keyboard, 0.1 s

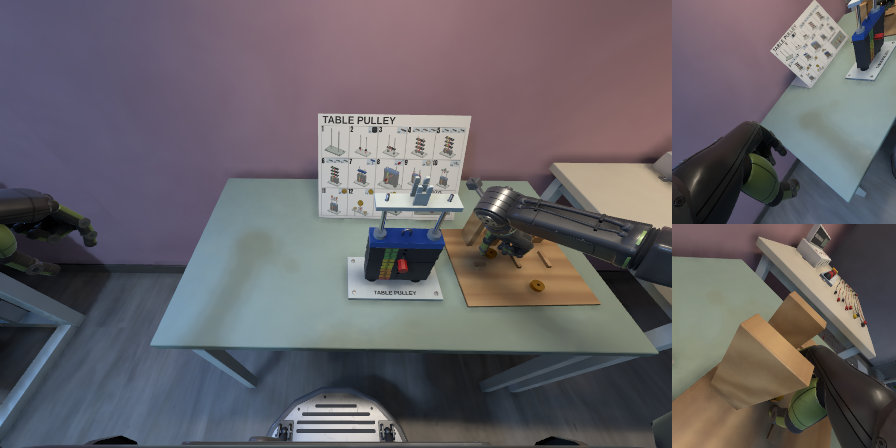R 421 548 390, 0 100 0, 99 0 16, 42, tips 15 18 124, 24 75 125, 6 76 125, -10 40 66, -22 39 59. L -395 307 213, 1 100 0, -43 1 -90, 23, tips 15 -20 125, 15 -74 125, 6 -43 74, -10 -40 66, -21 -39 60. Base. Head 0 49. Camera 584, 0 75 66, 100 0 0

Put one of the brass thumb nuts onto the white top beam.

R> f4 x8 L> x1
